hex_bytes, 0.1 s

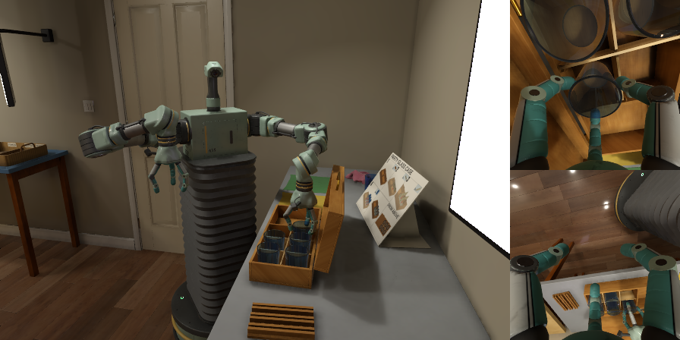R -301 411 1155, 0 100 0, 82 0 58, 86, tips 0 -51 146, 44 25 146, -44 26 146. L 170 578 1160, 0 100 0, -100 0 -3, 67, tips 0 43 146, 36 -21 146, -36 -20 146. Base. Camera 670, 0 29 96, 100 1 0

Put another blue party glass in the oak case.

80080080080080080064A80080080080080080080080080080080080080080080085080082880081B7F28007F27F27F4800800800
